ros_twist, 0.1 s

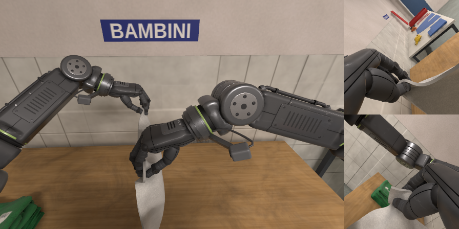R 361 -8 1262, 0 37 -93, 0 93 37, 0, tips 15 38 102, 13 50 105, 3 47 103, -11 43 102, -23 45 92. L 596 -5 1262, 5 -37 -93, -2 93 -37, 0, tips 15 -40 102, 20 -48 106, 3 -44 104, -10 -41 102, -23 -42 91. Base. Head -10 30. Camera 144 -16 1510, 85 -15 -50, -18 -98 0

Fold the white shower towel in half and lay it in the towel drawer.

right_twist: {linear: {x: 0.000, y: 0.000, z: 0.000}, angular: {x: 0.00, y: 0.00, z: 0.00}}
right_gripper: {position: 0.000}
right_thumb: {thumb_x: 0.000, thumb_y: 0.000, thumb_z: 0.000}
right_index: {index_x: 0.000, index_y: 0.000, index_z: 0.000}
right_middle: {middle_x: 0.000, middle_y: 0.000, middle_z: 0.000}
right_ring: {ring_x: 0.000, ring_y: 0.000, ring_z: 0.000}
right_little: {little_x: 0.000, little_y: 0.000, little_z: 0.000}
left_twist: {linear: {x: 0.000, y: 0.000, z: 0.000}, angular: {x: 0.00, y: 0.00, z: 0.00}}
left_gripper: {position: 0.000}
left_thumb: {thumb_x: 0.000, thumb_y: 0.000, thumb_z: 0.000}
left_index: {index_x: 0.000, index_y: 0.000, index_z: 0.000}
left_middle: {middle_x: 0.000, middle_y: 0.000, middle_z: 0.000}
left_ring: {ring_x: 0.000, ring_y: 0.000, ring_z: 0.000}
left_little: {little_x: 0.000, little_y: 0.000, little_z: 0.000}
cmd_vel: {linear: {x: 0.000, y: 0.000}, angular: {z: 0.00}}
head: {pan: 0.00, tilt: 0.00}
